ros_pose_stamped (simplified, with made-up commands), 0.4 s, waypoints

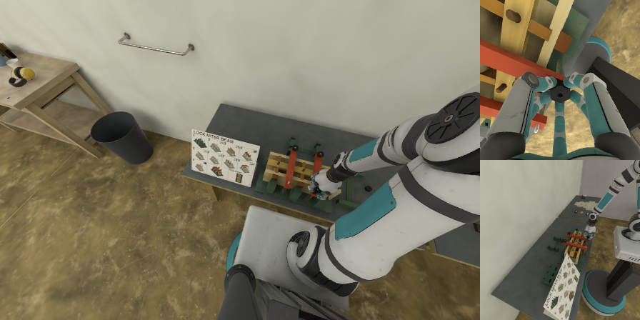R 371 -74 210, 0 0 -100, -88 48 0, 30, tips 0 -23 147, 22 -7 146, 14 19 147, -14 18 147, -21 -7 146. Base. Camera 6 206 949, 48 14 -86, 29 -96 0
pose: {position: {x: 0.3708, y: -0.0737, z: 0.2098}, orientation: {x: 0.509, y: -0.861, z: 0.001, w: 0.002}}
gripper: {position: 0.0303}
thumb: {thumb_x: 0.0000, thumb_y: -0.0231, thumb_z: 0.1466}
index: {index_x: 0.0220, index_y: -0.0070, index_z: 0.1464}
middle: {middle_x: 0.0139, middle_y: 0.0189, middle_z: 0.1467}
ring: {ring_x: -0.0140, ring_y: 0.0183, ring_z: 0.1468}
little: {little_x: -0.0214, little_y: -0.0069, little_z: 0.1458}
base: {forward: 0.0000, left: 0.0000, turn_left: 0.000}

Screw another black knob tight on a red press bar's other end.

pose: {position: {x: 0.3711, y: -0.0735, z: 0.2096}, orientation: {x: 0.143, y: -0.990, z: 0.001, w: -0.003}}
gripper: {position: 0.0146}
thumb: {thumb_x: 0.0000, thumb_y: 0.0075, thumb_z: 0.1261}
index: {index_x: -0.0169, index_y: 0.0049, index_z: 0.1151}
middle: {middle_x: -0.0111, middle_y: -0.0151, middle_z: 0.1147}
ring: {ring_x: 0.0111, ring_y: -0.0152, ring_z: 0.1143}
little: {little_x: 0.0155, little_y: 0.0053, little_z: 0.1172}
base: {forward: 0.0001, left: 0.0001, turn_left: 0.000}
